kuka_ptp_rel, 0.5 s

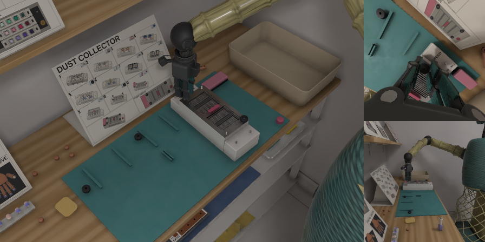R joints 112 33 56 100 -74 -66 -140, 763 -121 128, 0 0 -100, 31 -95 0, 21. Torso joints 643. Base. Camera 82 604 1124, 45 -47 -76, -73 -69 0

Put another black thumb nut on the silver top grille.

PTP_REL {A1 -0.58, A2 -0.23, A3 -0.56, A4 0.00, A5 -0.52, A6 0.91, A7 0.25}
GRIP(0.0)
